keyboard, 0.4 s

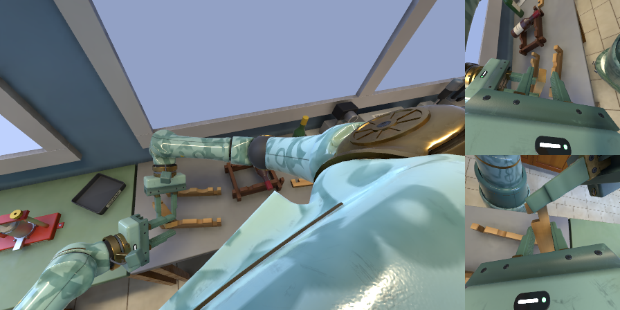R -199 546 197, -1 69 -72, -82 -41 -39, 32. L -173 519 157, 60 57 56, -3 72 -70, 35. Base. Head -45 52. Camera 688, 0 79 61, 100 0 0

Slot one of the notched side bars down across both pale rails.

R> x32 L> f1 x35
